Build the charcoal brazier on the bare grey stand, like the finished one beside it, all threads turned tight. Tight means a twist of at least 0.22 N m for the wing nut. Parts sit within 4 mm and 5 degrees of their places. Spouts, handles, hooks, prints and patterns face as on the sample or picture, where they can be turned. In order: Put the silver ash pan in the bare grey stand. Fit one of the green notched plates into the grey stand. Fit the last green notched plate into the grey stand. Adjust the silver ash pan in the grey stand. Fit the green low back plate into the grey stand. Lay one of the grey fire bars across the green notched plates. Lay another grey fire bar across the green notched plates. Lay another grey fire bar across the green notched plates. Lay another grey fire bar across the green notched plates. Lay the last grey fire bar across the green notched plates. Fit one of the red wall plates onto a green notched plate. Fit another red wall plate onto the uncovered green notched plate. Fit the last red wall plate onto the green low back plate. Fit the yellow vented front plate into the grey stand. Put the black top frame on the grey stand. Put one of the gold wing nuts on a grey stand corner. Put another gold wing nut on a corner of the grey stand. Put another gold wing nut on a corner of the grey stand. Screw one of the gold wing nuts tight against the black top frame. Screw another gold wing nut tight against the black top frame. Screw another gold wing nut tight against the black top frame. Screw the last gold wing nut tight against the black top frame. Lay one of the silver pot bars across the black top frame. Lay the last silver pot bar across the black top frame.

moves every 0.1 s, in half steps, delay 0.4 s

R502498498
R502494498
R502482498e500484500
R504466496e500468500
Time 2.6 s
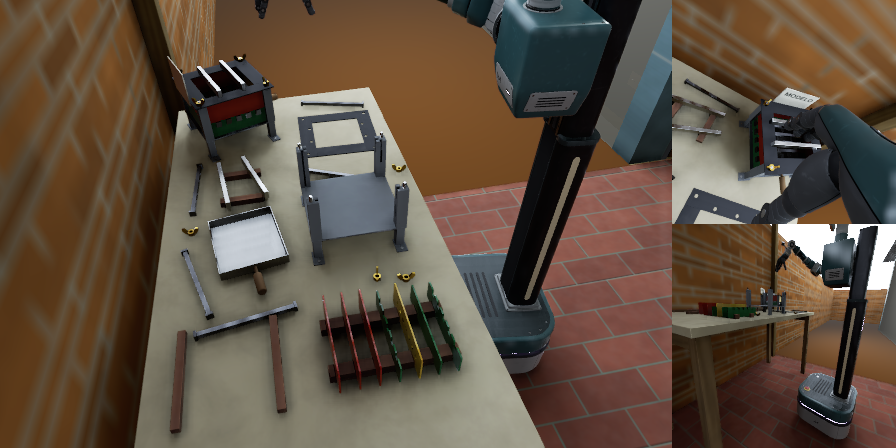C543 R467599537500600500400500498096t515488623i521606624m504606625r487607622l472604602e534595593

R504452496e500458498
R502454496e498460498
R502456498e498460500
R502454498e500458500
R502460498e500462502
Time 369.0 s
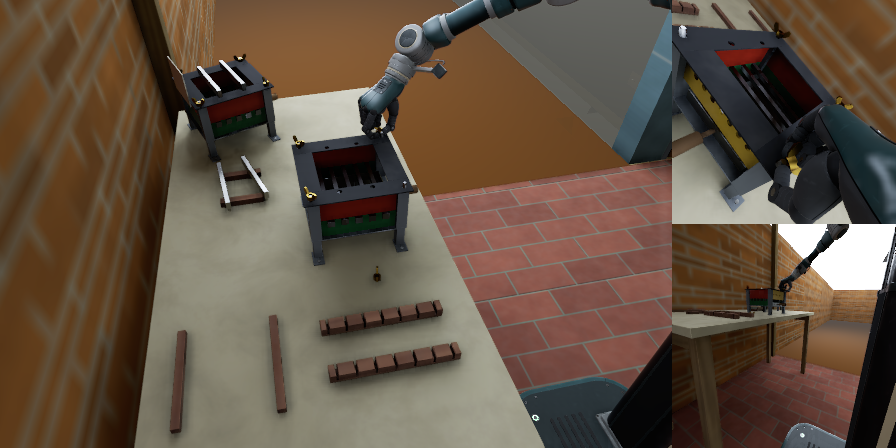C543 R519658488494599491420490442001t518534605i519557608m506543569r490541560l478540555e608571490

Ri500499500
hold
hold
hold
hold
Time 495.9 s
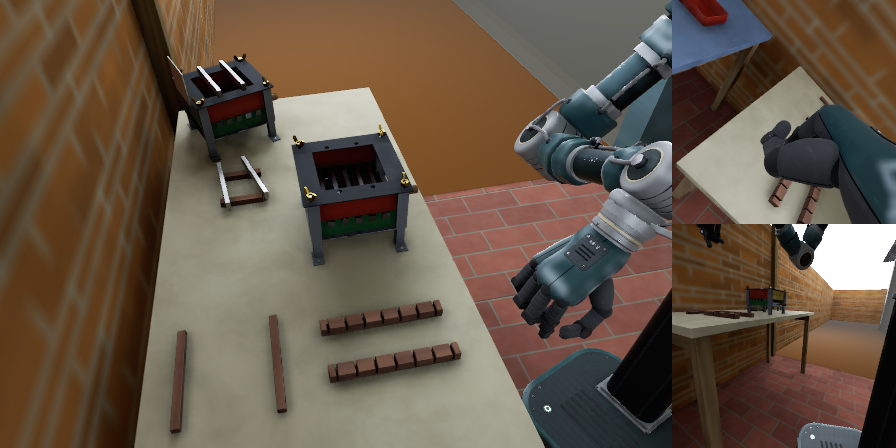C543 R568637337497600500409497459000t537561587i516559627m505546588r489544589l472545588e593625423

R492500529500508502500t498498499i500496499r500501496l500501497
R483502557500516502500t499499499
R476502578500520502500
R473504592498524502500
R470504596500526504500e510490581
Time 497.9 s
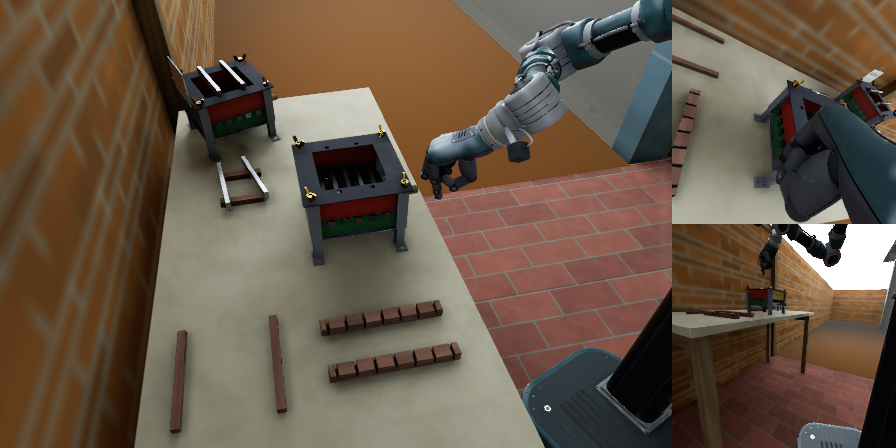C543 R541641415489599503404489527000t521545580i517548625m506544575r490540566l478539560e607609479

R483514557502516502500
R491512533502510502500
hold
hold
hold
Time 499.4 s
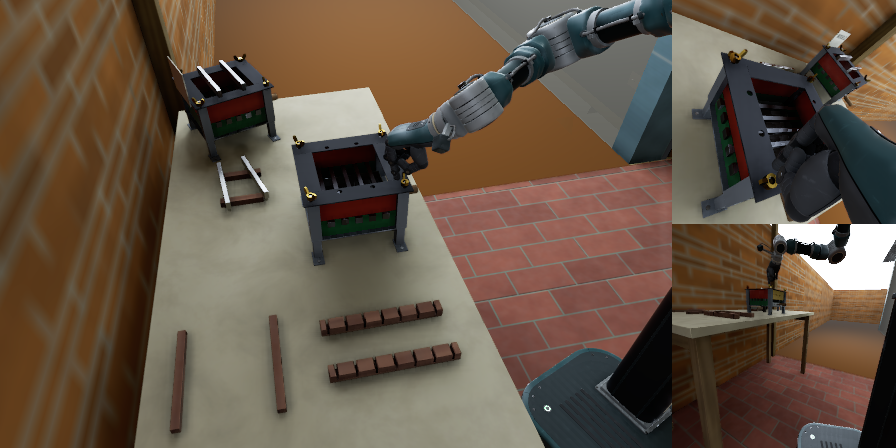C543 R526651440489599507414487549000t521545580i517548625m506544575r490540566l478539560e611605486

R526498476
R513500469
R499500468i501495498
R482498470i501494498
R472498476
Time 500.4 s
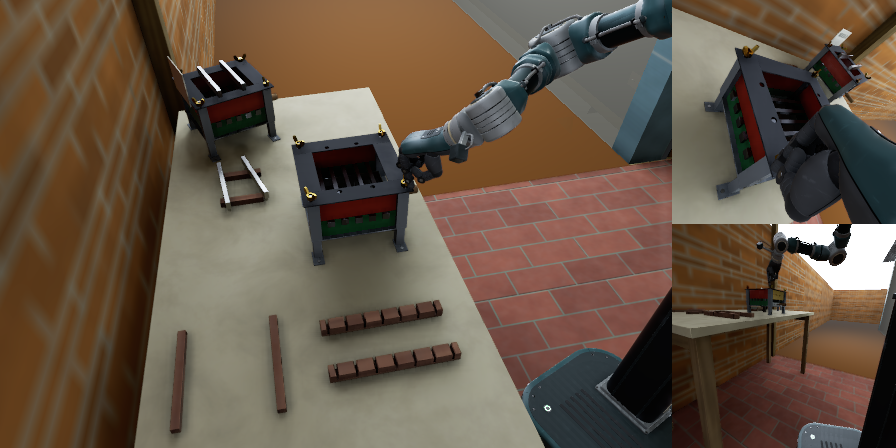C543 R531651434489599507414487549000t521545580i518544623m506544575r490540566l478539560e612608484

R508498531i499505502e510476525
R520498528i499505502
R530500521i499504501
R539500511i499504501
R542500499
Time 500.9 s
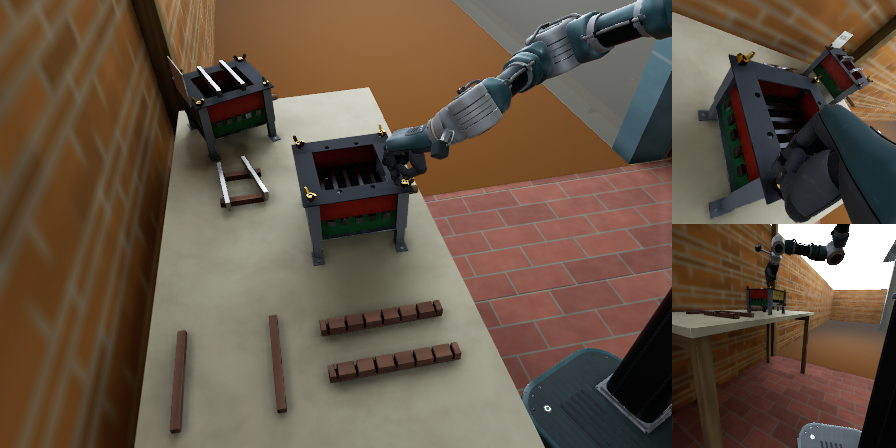C543 R525651438489599507414487549000t521544580i518544623m506544575r490540566l478539560e610607483

R537500487i500502501
R530498474
R515500467
R501500466i500497499
R486500469
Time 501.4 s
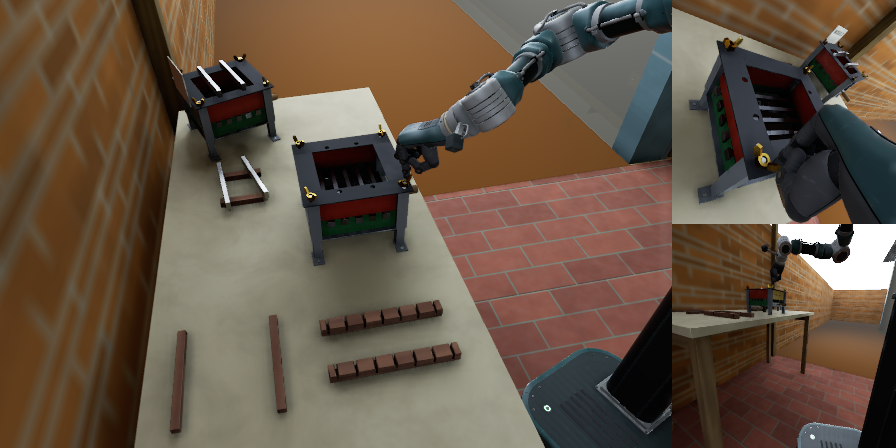C543 R533651442488599507414486549000t521544580i517549625m506544575r490540566l478539560e616603489

R476500476i501496499
R467498485e477504484
R464498497
R469498512
R478500520i499503501
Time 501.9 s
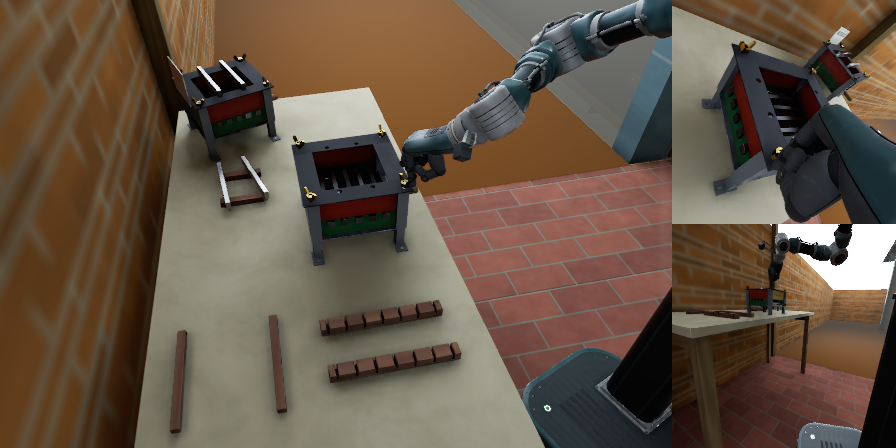C543 R533652435489599507414487549000t521544580i517547624m506544575r490540566l478539560e614607485

R492498527
R504498528i499504501
R507498519i499504501
Ri499504501
hold
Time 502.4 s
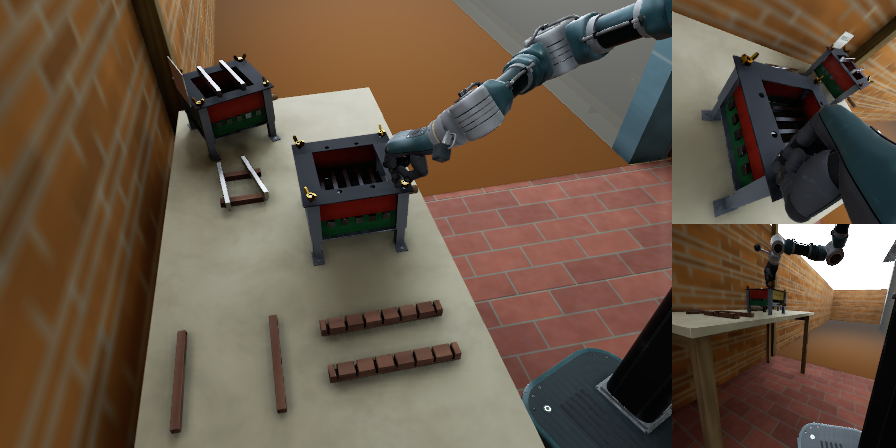C543 R525652436489599507414487549000t521544580i518545624m506544575r490540566l478539560e610607482

hold
R517500509i499505502
R531500517
R539500513
R540500501e519488518
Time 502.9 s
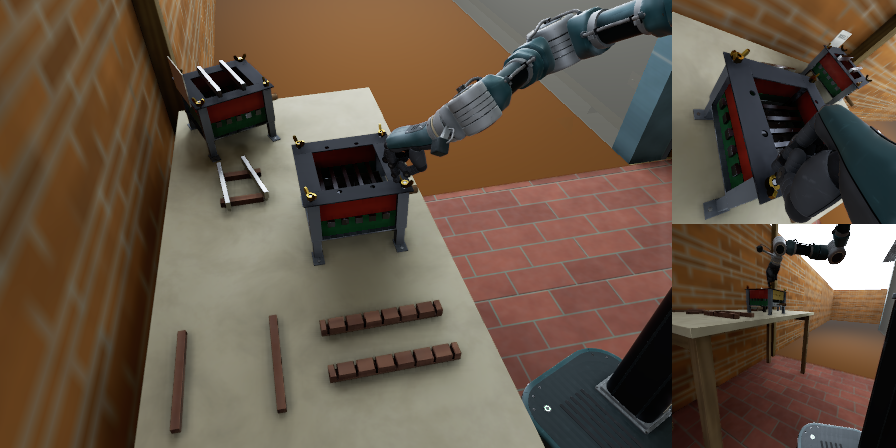C543 R525652440488599507414487549000t521544580i517546624m506544575r490540566l478539560e611605485

R537500487
R528498476i500497499
R514498471i500495499
R503498468i501493498
R488498469
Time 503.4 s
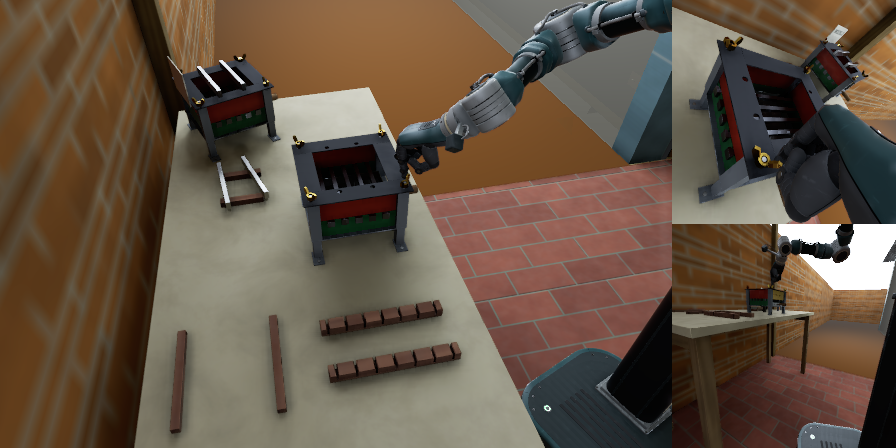C543 R533652442488599507414486549000t521544580i516554626m506544575r490540566l478539560e616603489

R476500474i501495498
R467500483i500498499
R464500495
R467498509i500501500
R476498520i499504502
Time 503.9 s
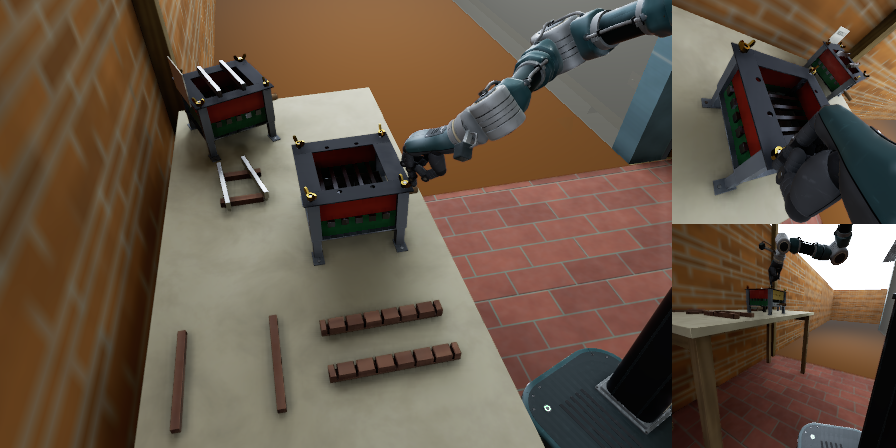C543 R534652435489599507414487549000t521544580i517547624m506544575r490540566l478539560e614607486

R490498527i499505502
R504498530e508476525
R518500530
R528498524i499504501
R537500513i499504501
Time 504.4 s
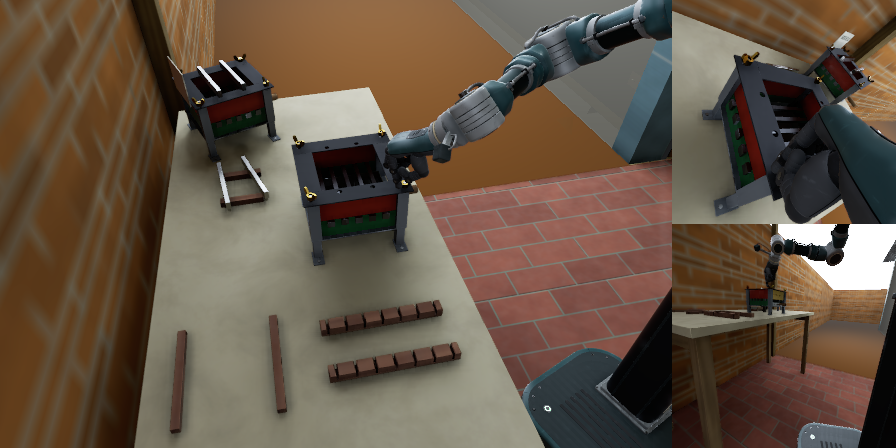C543 R525652436489599507414487549000t521544580i518544623m506544575r490540566l478539560e610608482

R542500503
R539500489i499502501
R532500476
R519500469i500499500
R505500466i500499500
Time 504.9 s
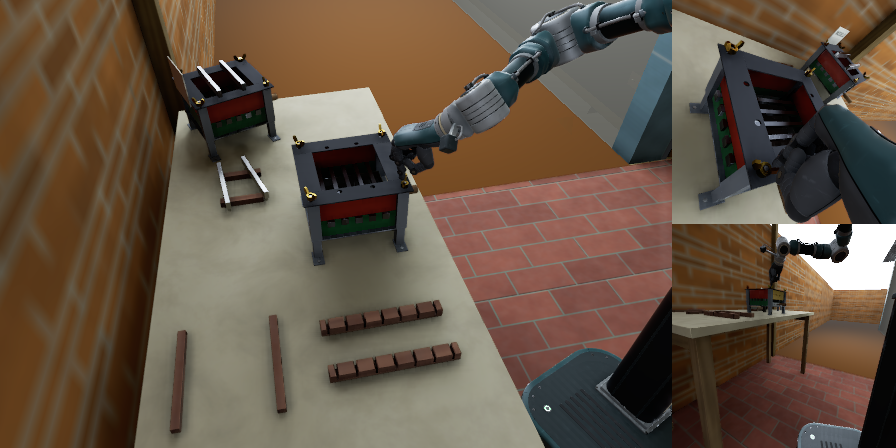C543 R530652442488599507414486549000t521544580i517549625m506544575r490540566l478539560e614603488

R490498469i500497499
R478498472i500496499
R467500481i500496499
R463500491i500497499e479502486
R465500507i500497499e484492497
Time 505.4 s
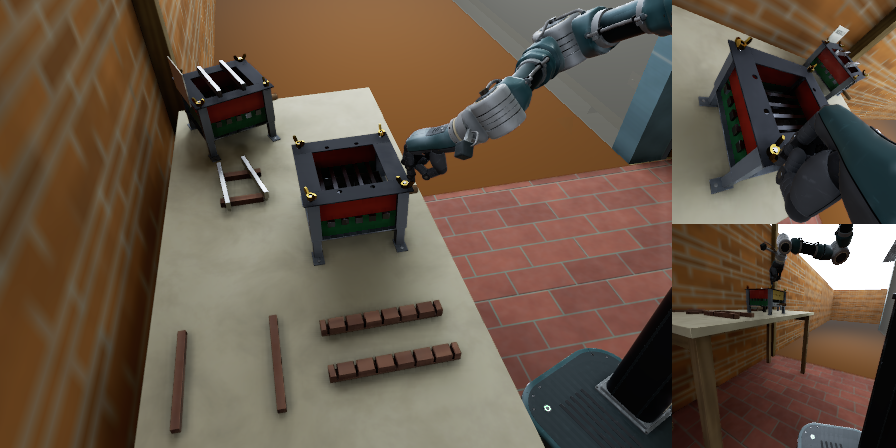C543 R535652437488599507414486549000t521544580i516554626m506544575r490540566l478539560e615606487

R474500518i500498499
R488498527
R502498530
R516498527i499502501
R528498522
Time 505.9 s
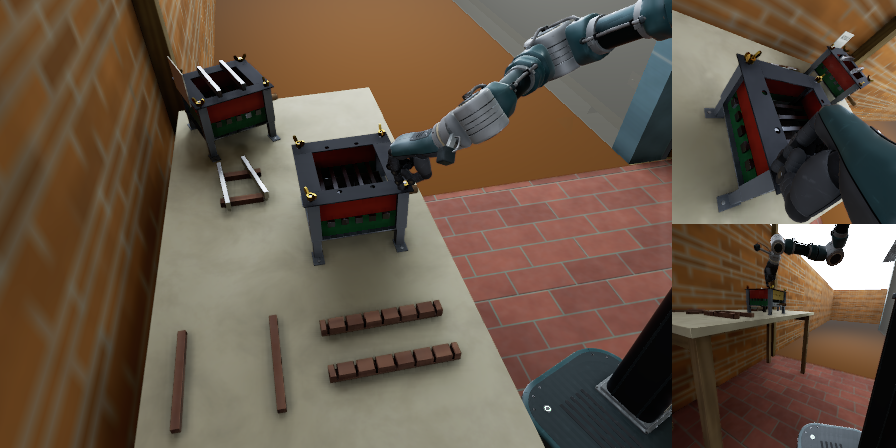C543 R526652435489599507414487549000t521544580i518544623m506544575r490540566l478539560e610608482

R537498515i499502501
R542500507i499503501
R532500503i500501500
Ri500497499
hold
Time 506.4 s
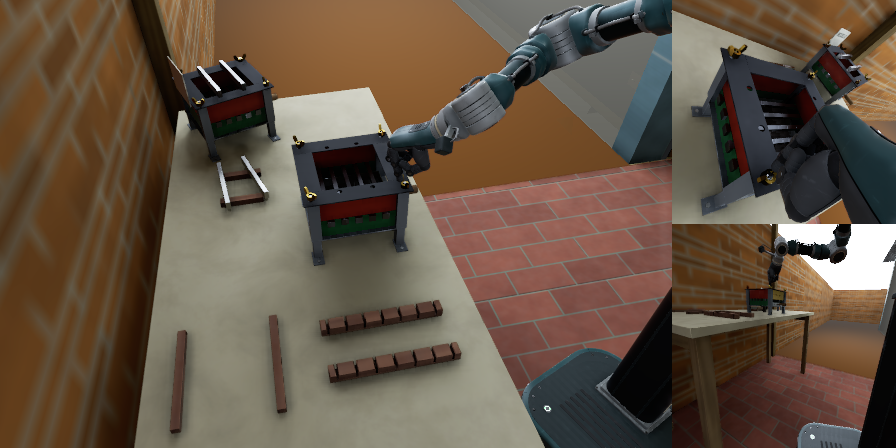C543 R528652441488599507414486549000t521544580i517547624m506544575r490540566l478539560e613604487

hold
R513500493i500496499
R517500489i501495499e502498502
R521500486i501493498
R522500482i501492498
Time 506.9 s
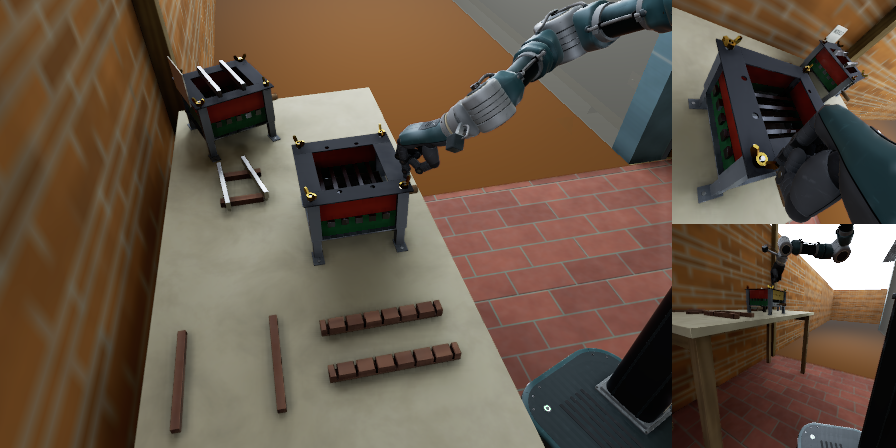C543 R532652443488599507414486549000t521544580i517551625m506544575r490540566l478539560e616603489

hold
hold
hold
R513502485500504500500i502487496
R514502481500508500500i502486496
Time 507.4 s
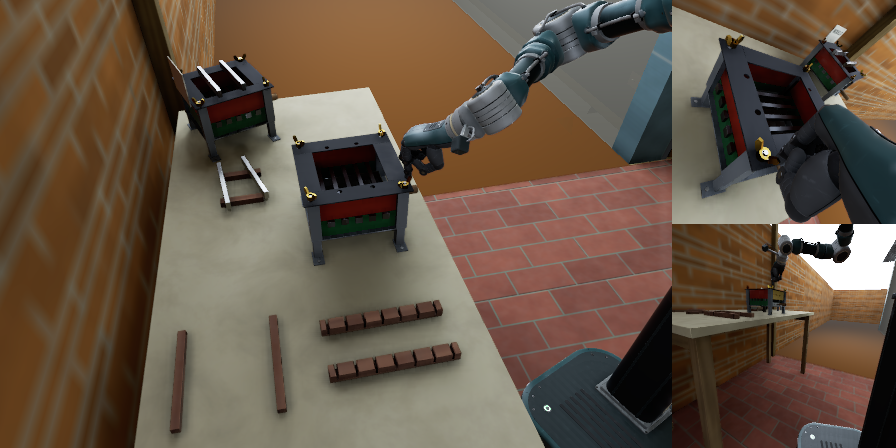C543 R534652441488599507414486549000t521544580i516557627m506544575r490540566l478539560e616603489

R514500479498510498500i503484495
R514502479498508498500i503482495
R514502477498508500500i504479493
R512500477498508500500i504476492
R512502477498506498500
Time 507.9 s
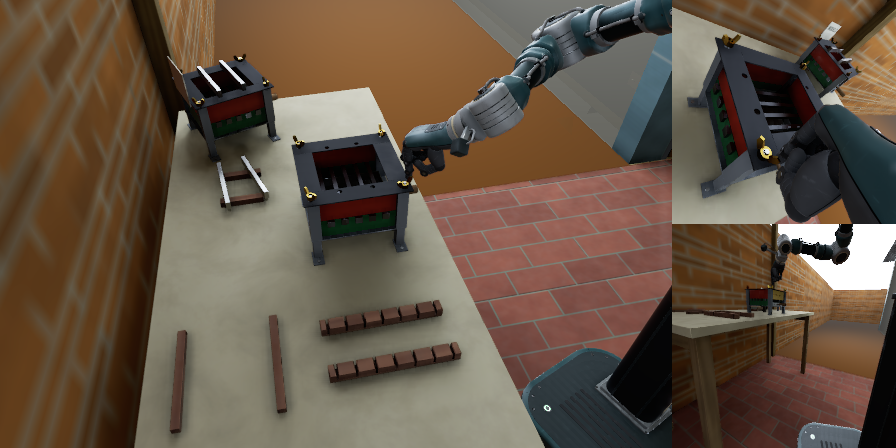C543 R535652440488599509417485553000t521544580i515558627m506544575r490540566l478539560e615605488

Ri501475491
R511502469i497474490
Ri499474490
Ri506470488
Ri507469487
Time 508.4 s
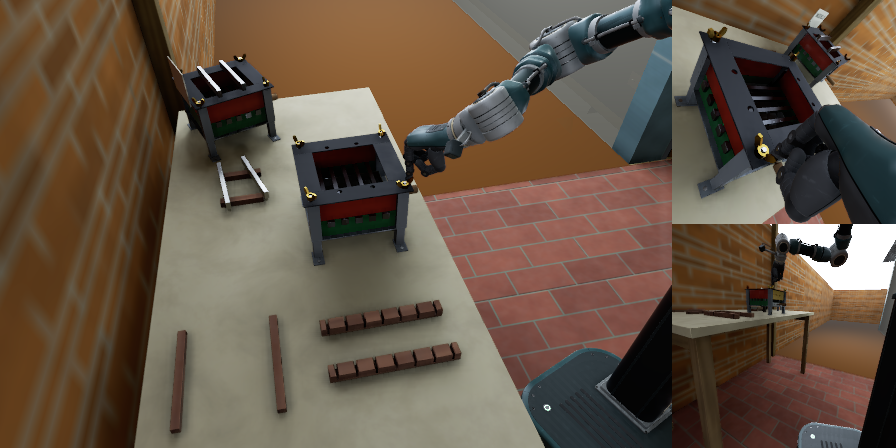C543 R535652441489599510422485561000t521544580i523557627m506544575r490540566l478539560e614609484

Ri507468486
hold
R512500479i508467485
R505500490
R498498502
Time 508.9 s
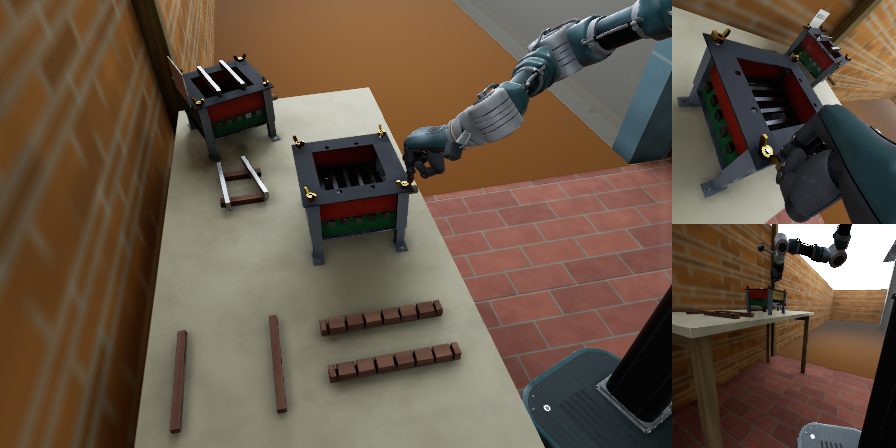C543 R535652440489599510422485561000t521544580i516557627m506544575r490540566l478539560e614610483

R498482504i508469485e499478516
R500466500498498500500e493474515
R498456494i507475487
R496462494i502491495
R494480500i498508504
R498494502i498510504
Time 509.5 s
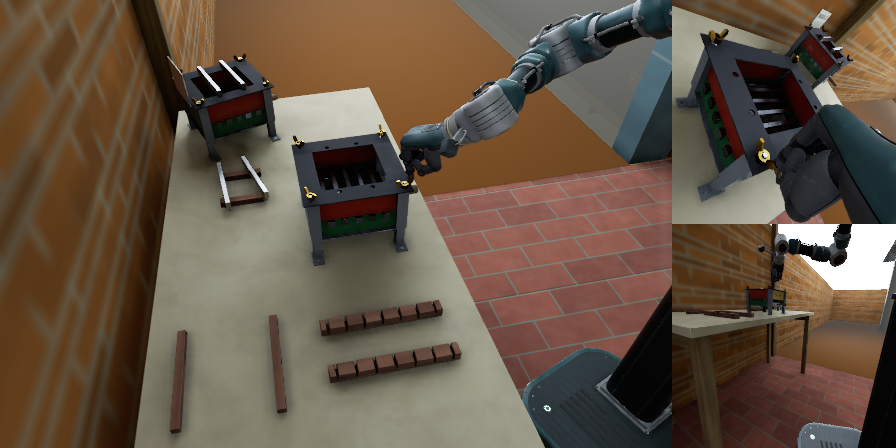C543 R533651441490599509421486560000t521544580i517547624m506544575r490540566l478539560e614607485

hold
hold
Ri500503501
hold
R501496508i500501500
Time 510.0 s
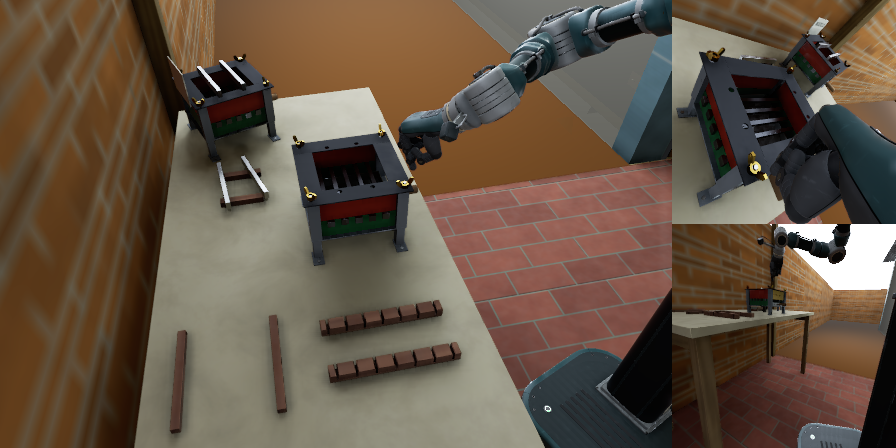C543 R532644440489599508421486559000t521544580i518543623m506544575r490540566l478539560e611604486

R498490528500502500500
R494488552500504500500i500499500
R490490571500506500500i500498500
R489492585500508500500i500499500
R486494593500508502500i500501500e534478527
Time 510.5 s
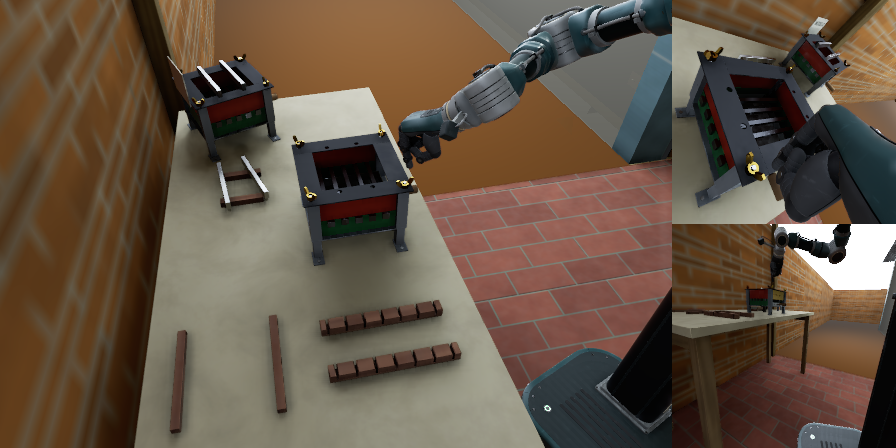C543 R532644442489599508421486560000t521544580i518548624m506544575r490540566l478539560e612604486

R486496595502508502500
R486498595502508500500
R486498593502508500500
R487500587502508502500i499502501e521494510
R490504573
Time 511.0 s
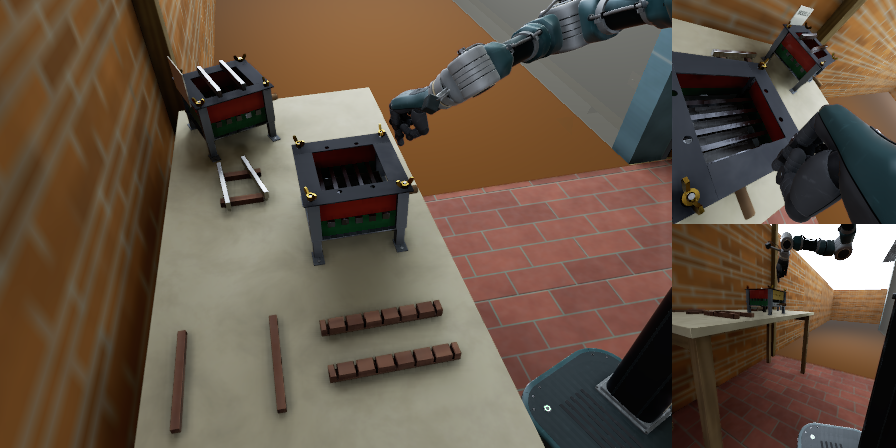C543 R529642461490599508424487564000t521544580i517547624m506544575r490540566l478539560e619598494

R494508554500504500500
R498508530
R499502510
hold
hold
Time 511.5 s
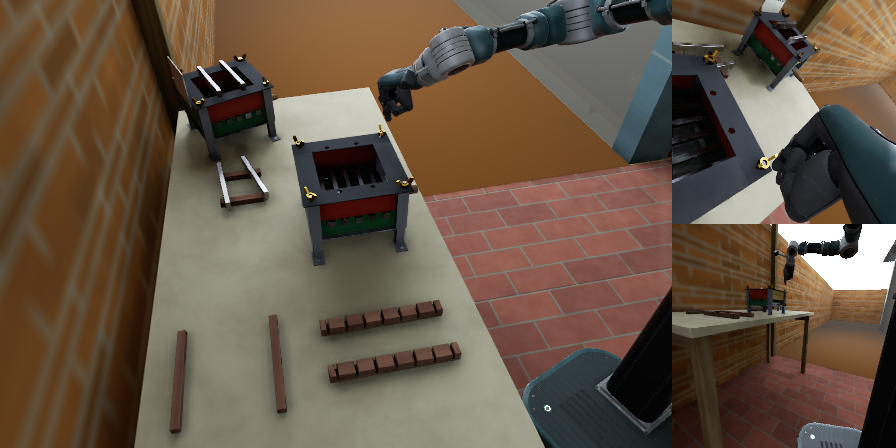C543 R525642485490599510429486569000t521544580i517547624m506544575r490540566l478539560e625596497

hold
hold
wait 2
R500498498
hold
R502498498
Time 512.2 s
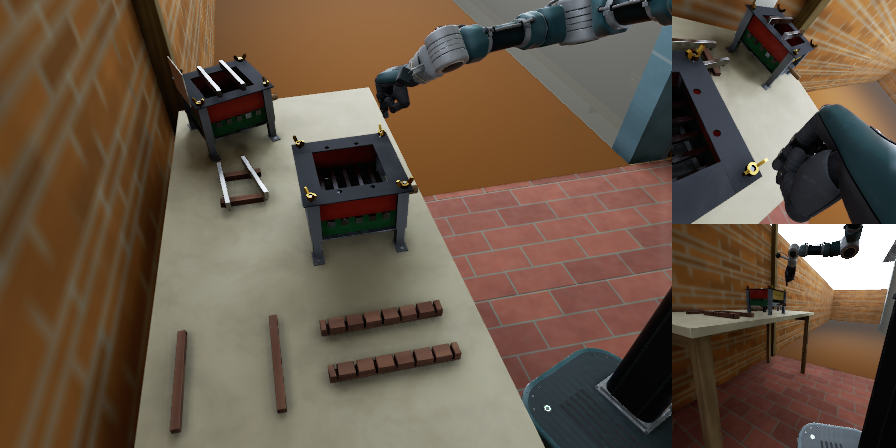C543 R524643490490599510429486569000t521544580i517548625m506544575r490540566l478539560e626597497

hold
R500500498
R490506495
R478514494
R472524494
R475528492500500502500
R487528493e483504493
R500524498e494504496
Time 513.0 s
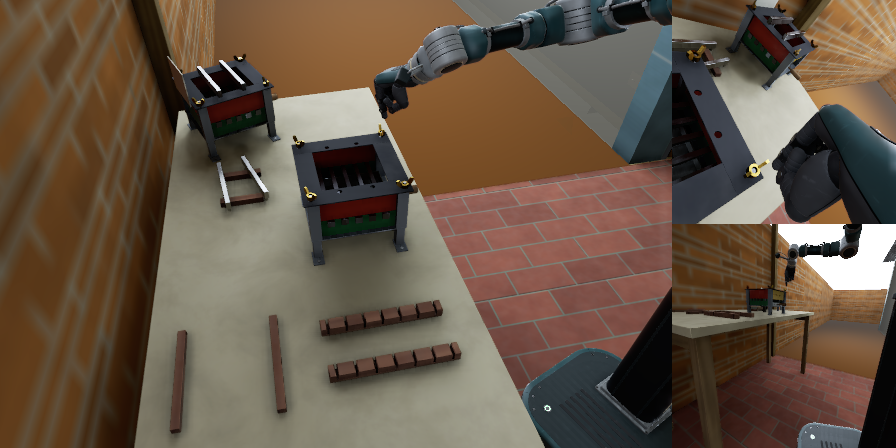C543 R523644489490599510429486569000t521544580i517548625m506544575r490540566l478539560e625597496

R513514509e508502501
R523504516
R533498511
R540498501
R539500489
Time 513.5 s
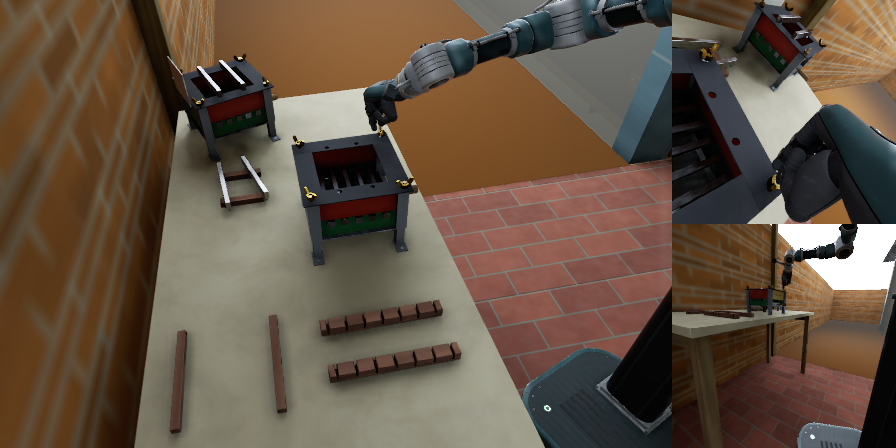C543 R518651488490599510429486569000t521545580i517548625m506544575r490540566l478539560e620597494

R532500478
R518498471
R505498468
R488498469e474498496
R476500476i501495499e464494493
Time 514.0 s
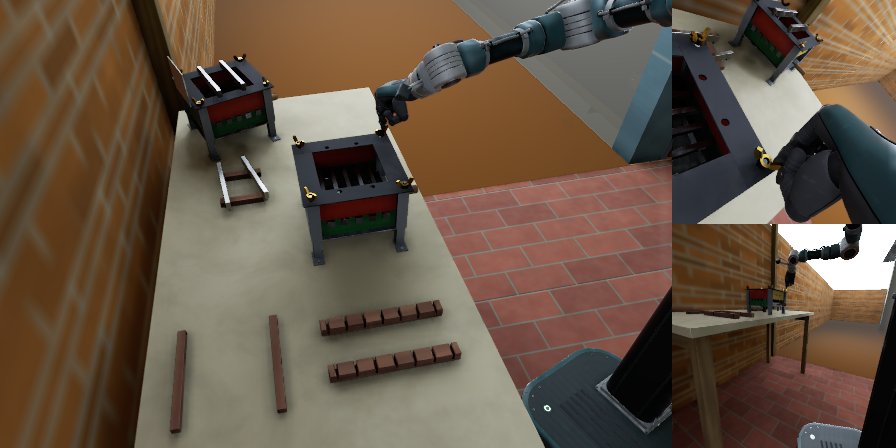C543 R525652490489599510429486569000t521545580i516552626m506544575r490540566l478539560e627599496

R467498485i501495498e463494491
R462498497i501496499
R465500509i500498499
R474498520
R488498527i500502501
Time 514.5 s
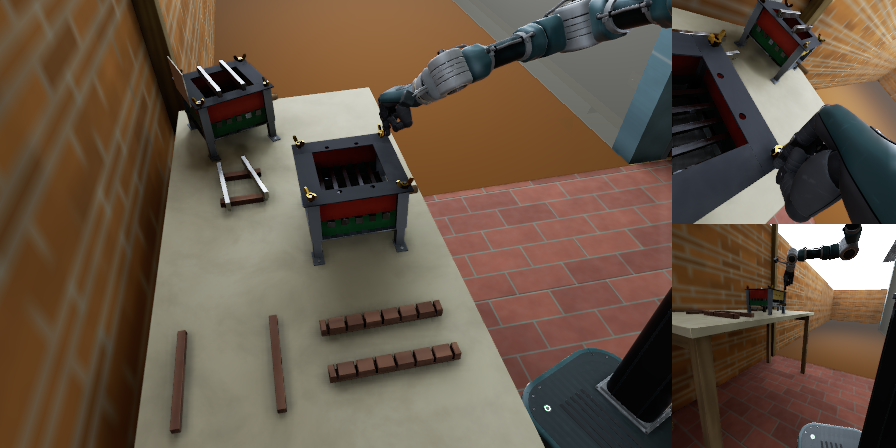C543 R525652483490599510430486570000t521545580i517549625m506544575r490540566l478539560e624599495

R502498530i499506502
R516498527i499506503
R528500522i499503501
R537500511i499503501
R542500501i499503501
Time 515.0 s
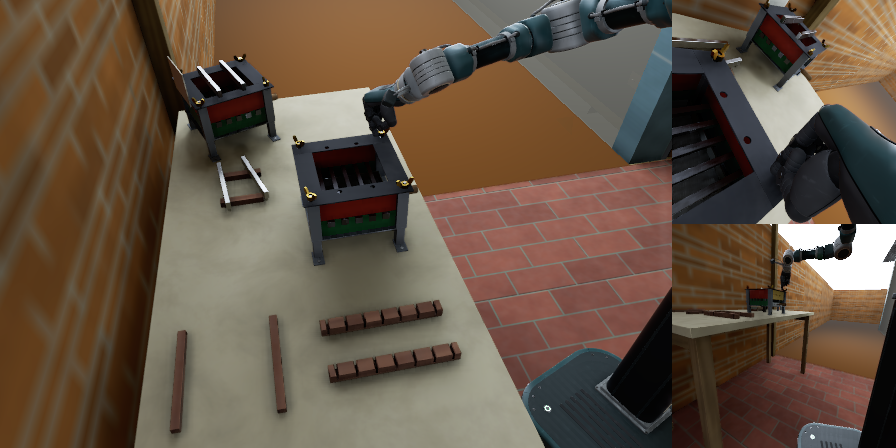C543 R517652486490599510429486569000t521544580i518541622m506544575r490540566l478539560e618598493

R541500489i500502500e525500508
R534500479i500499500
R519498469i500499500
R505498466i500497499
R490498469
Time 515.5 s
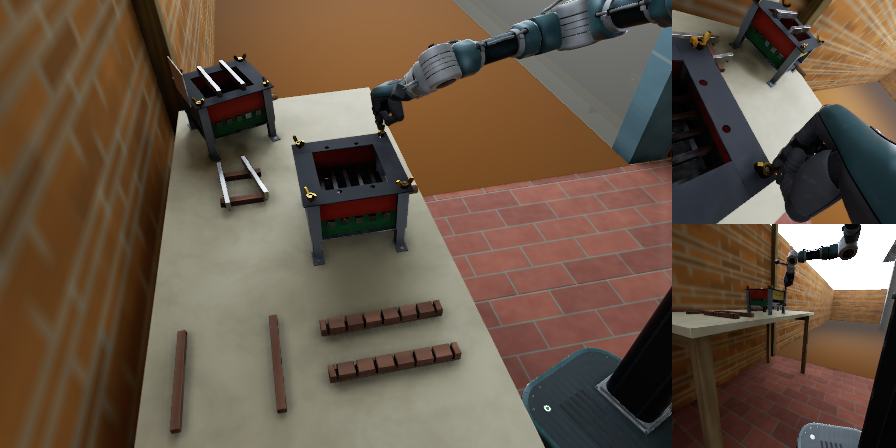C543 R522652490489599510429486569000t521544580i517550625m506544575r490540566l478539560e625599495

R478500474500500500500i501494498
R467498483i500497499
R462498495
R465500509i500499500
R474500520e478490498
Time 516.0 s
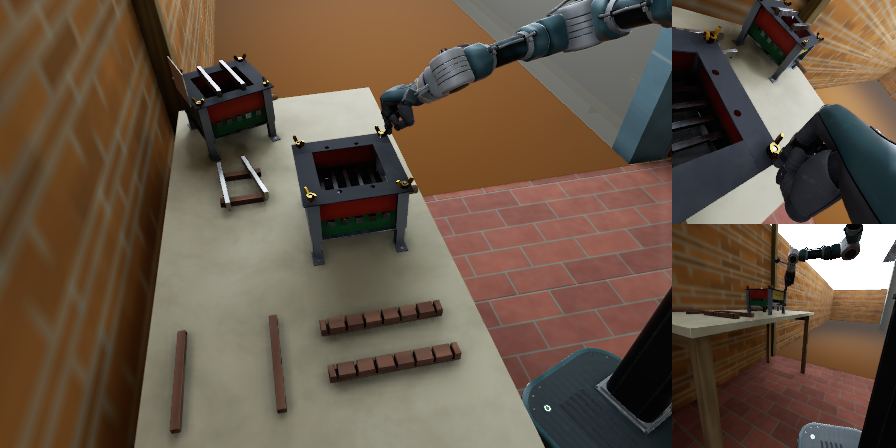C543 R526652484490599510430486570000t521544580i517550625m506544575r490540566l478539560e626599495

R488500527i500501500
R498498528i499504501
R505498518i499504502
Ri499505502
hold
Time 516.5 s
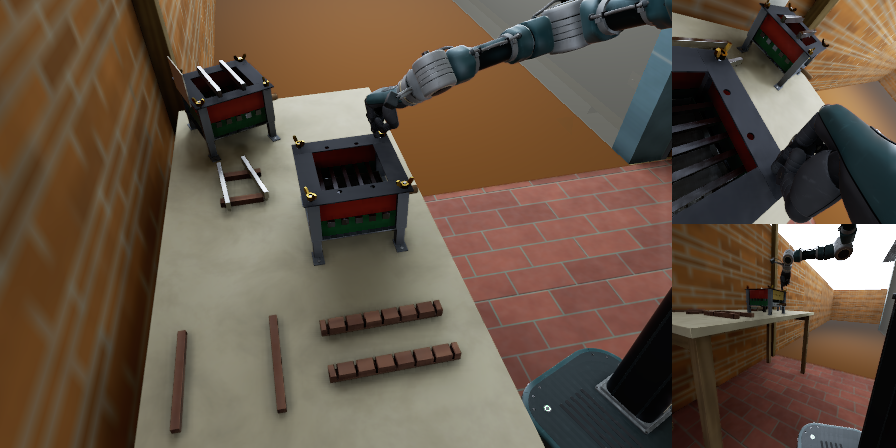C543 R517652484490599510430486570000t521544580i518543623m506544575r490540566l478539560e618599493

Ri499504501
R504498502i499504502
R513498509
R527498516i499504502
R537500511
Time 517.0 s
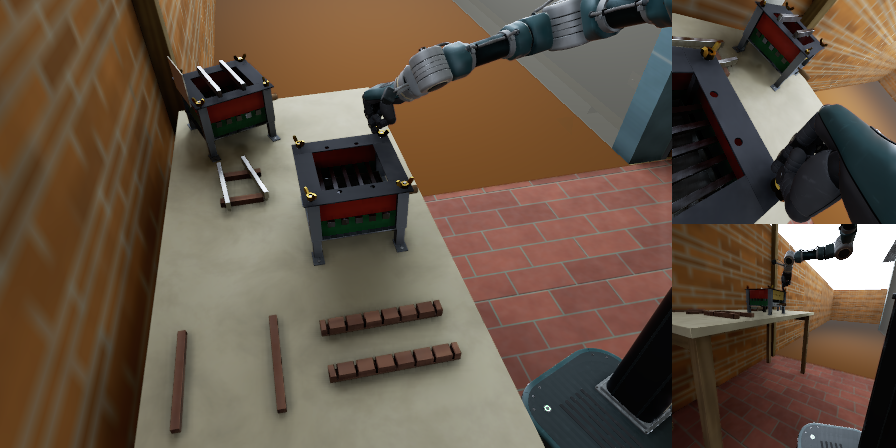C543 R517652488490599510430486570000t521544580i518544623m506544575r490540566l478539560e619598494

R542500501i499504501
R539500491
R534500479e518500503
R521498470
R507498466
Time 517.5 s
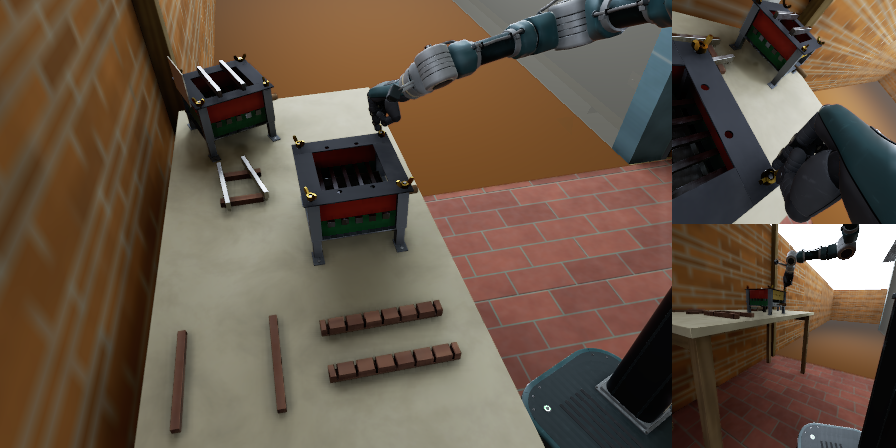C543 R520652490489599510430486569000t521544580i517549625m506544575r490540566l478539560e623598495

R490500469
R478500474i500499500
R469498485
R464498495i500500499
R465498507
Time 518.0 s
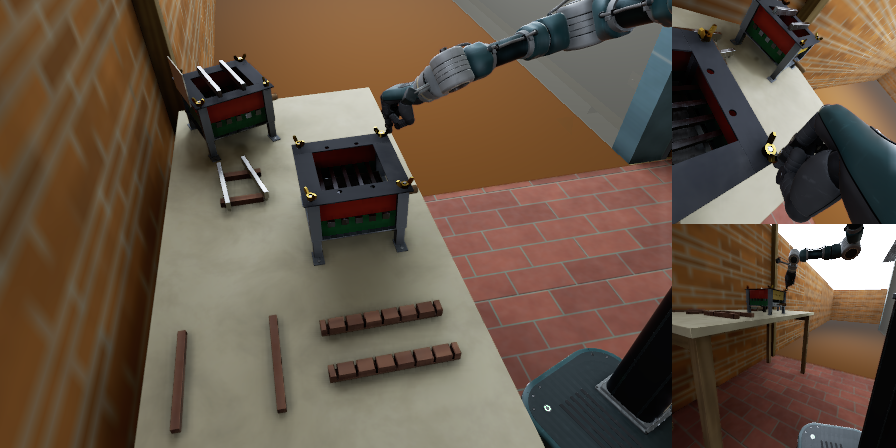C543 R527652486489599510430486570000t521544580i517551625m506544575r490540566l478539560e627599496

R472500518
R486500527i499508503e490490503
R500500530i499504502
R514498527i499507502
R526498522i499504501
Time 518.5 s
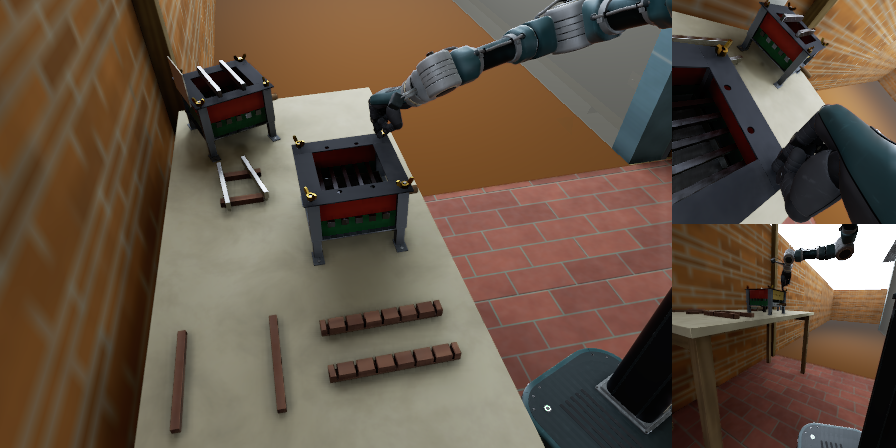C543 R519652483490599510430486570000t521544580i518545623m506544575r490540566l478539560e619599493

R537498513i500498499
R542498503i501495499
R539498491i501493498
R532500480i501492497
R520500472i501491497e502500500
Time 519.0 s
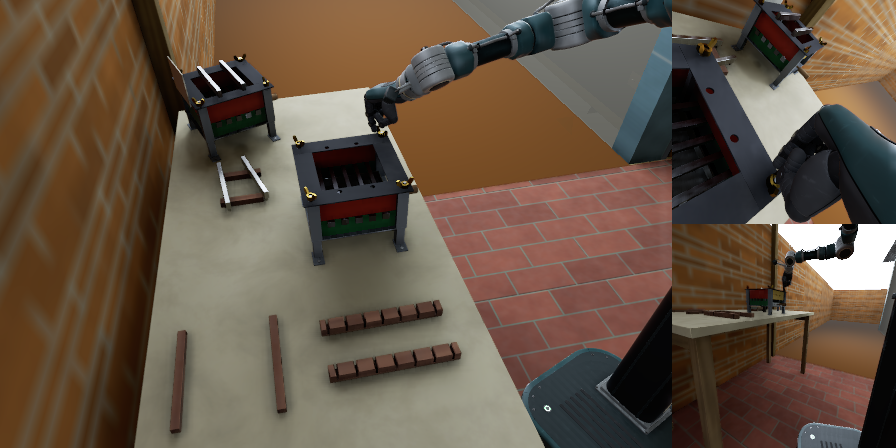C543 R519652490490599510430486570000t521545580i517551625m506544575r490540566l478539560e621598495

R507498466i501492497
R491498467i501495498
R478498474i501494497
R467498485
R464500497i500502501
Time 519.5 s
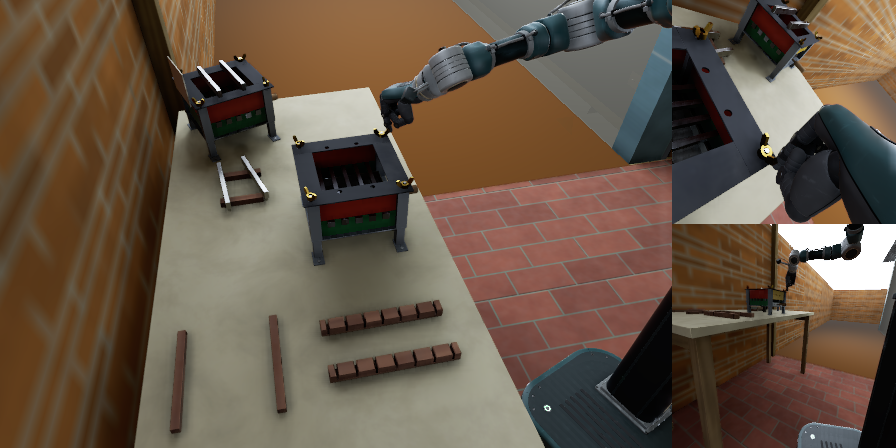C543 R527652488490599510430486570000t521545580i517547624m506544575r490540566l478539560e628599496

R469500508i499506503
R475498516i499507503
R486498525i499505502
R500498528i499502501
R514498527i500501501e513492509
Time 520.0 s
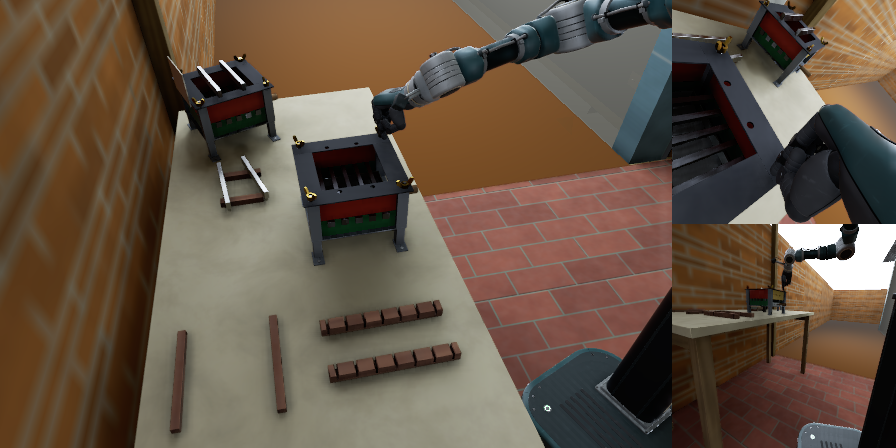C543 R521652482490599510430486570000t521545580i519540621m506544575r490540566l478539560e621599494

R526498522e521492512
R533498513
R538498505
R530498500i499500500
hold
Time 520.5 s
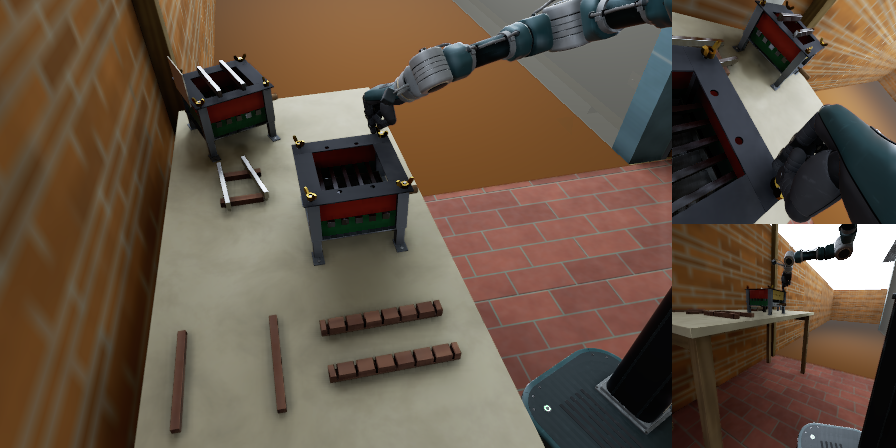C543 R518652489490599510430486570000t521545580i517548625m506544575r490540566l478539560e620598494

Ri500498499
Ri500497499
hold
R513498493
R521498488i500496499
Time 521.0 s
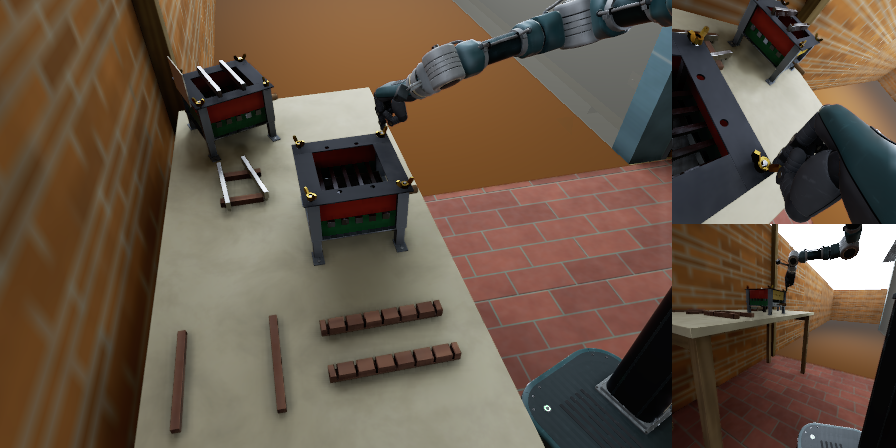C543 R523652491489599510430486570000t521545580i517550625m506544575r490540566l478539560e626598496

R521500484i501495498
R515498483i501494498
R509498487
hold
hold
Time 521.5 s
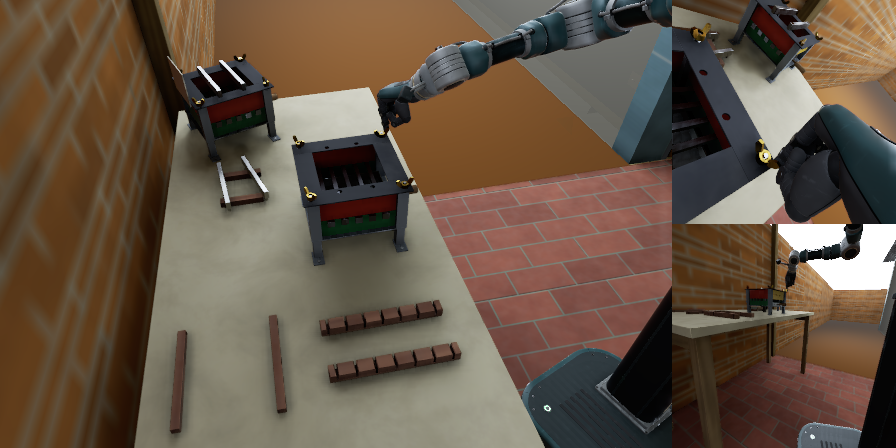C543 R526652489490599510430486570000t521545580i517550625m506544575r490540566l478539560e627599496

hold
R501498488
R500498478
R494498475i499500500
R489498481e478494498
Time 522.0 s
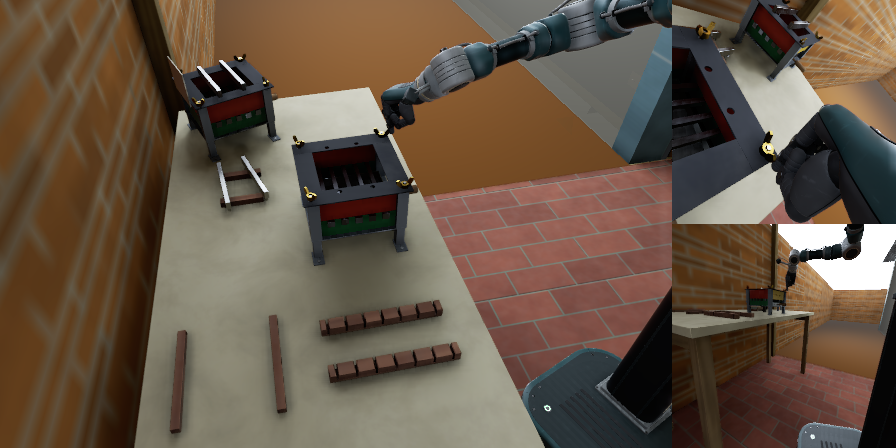C543 R527652487490599510430486570000t521544580i517546624m506544575r490540566l478539560e628599496

R491498489i500501500
Ri499502501
hold
Ri499501500
R500500500i499502501
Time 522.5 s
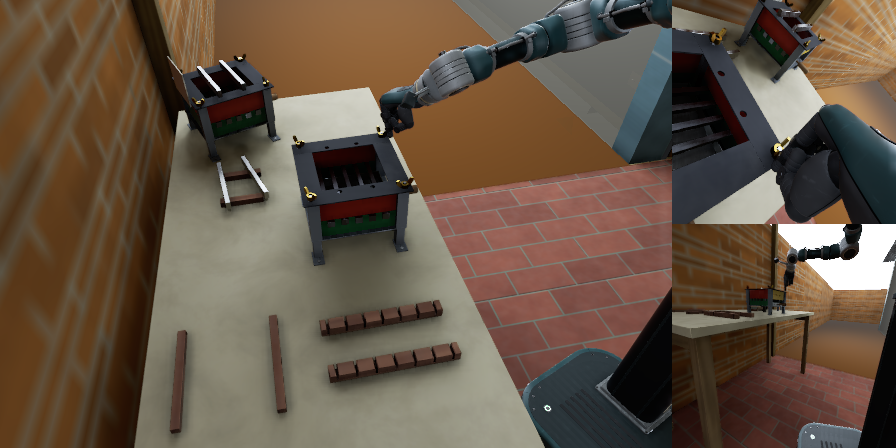C543 R526652483489599510430486570000t521544580i518545624m506544575r490540566l478539560e626599495

R488500495
R475500492
R466500497i499505502
R467500505i499505502
R475500512i499506502
R480498518
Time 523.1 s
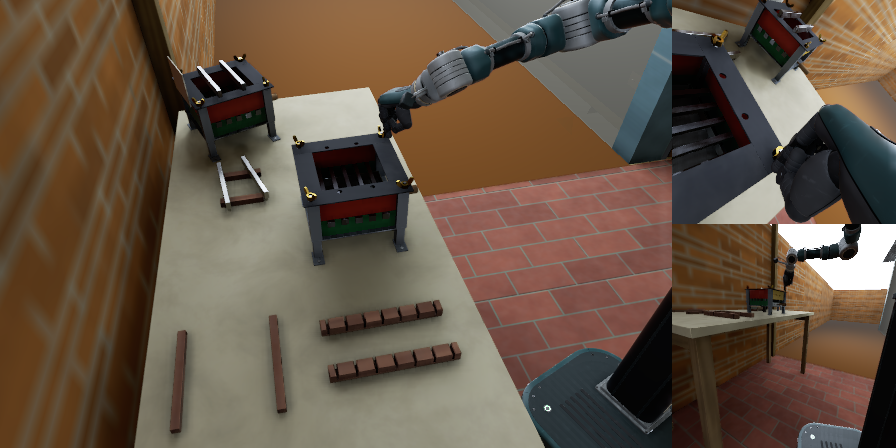C543 R525652483490599510430486570000t521544580i518544623m506544575r490540566l478539560e624599495

R487500517i498509503
Ri498510504
R497498508i497514505
hold
Ri496518506
